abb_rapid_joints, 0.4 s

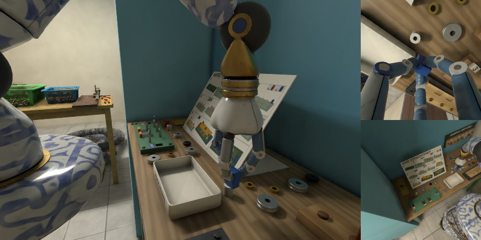R joints -24 38 -51 112 40 49 33, 477 -115 86, 2 0 -100, 13 -99 0, 15, tips 0 -14 146, 14 8 146, -14 8 146. Torso joints 535. Base. Camera 281 -360 280, 32 90 -29, 94 -33 1
MoveAbsJ [-23.9,38.1,-51.0,111.5,40.4,48.7,33.4], vmax, fine, tool0;
g_MoveTo 15.0;
Set_thumb [0.0,-13.6,145.7];
Set_index [14.3,7.9,146.0];
Set_middle [-14.4,8.1,145.8];
Set_torso [535.3];
Set_base [0.0,0.0,0.0];

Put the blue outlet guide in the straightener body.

MoveAbsJ [-37.7,29.7,-47.7,119.7,32.6,43.8,28.2], vmax, fine, tool0;
g_MoveTo 0.6;
Set_thumb [0.0,-2.5,139.8];
Set_index [-1.5,-0.4,137.1];
Set_middle [1.5,-0.2,136.9];
Set_base [0.1,-0.1,0.0];
